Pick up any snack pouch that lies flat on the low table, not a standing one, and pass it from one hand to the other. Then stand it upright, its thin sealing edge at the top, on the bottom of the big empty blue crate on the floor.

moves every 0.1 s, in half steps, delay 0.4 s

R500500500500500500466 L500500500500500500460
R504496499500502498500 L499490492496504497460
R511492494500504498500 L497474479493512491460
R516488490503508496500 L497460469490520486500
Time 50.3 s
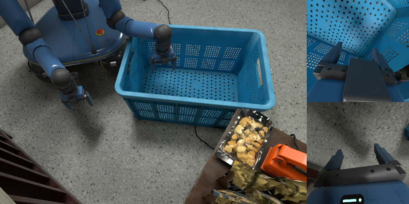C560 R402722375500600500598500518094e350665436 L504708418500600500402500482094e446669469

R518484489503510494500 L501452460486524484500
R520482487503510494500 L502448452485526483460
R525480484503510494500 L505446448485526481465
R527478484503512494500 L509448445483524481500
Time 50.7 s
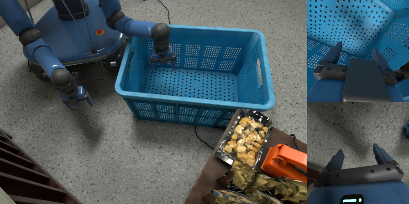C560 R404721374502600501599498515074e351665434 L504702414506600495401505490082e446669469

R527476484503514492500 L512448441483524481500
R527476484505514493500 L514448438485524479500
R527474482505514493500 L517448434485524477500
R527472482503512494500 L522452431484524477500
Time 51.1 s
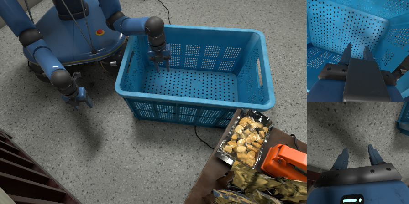C560 R408717371506600503600494508060e353663431 L505692405516597483402517506033e446669468

R527472482503512494500 L524452427484524477500
R527472484505512493500 L526452425484522477500
R525472486505514493500 L529450422484520477500
R525470484505514493500 L531452420484520475500
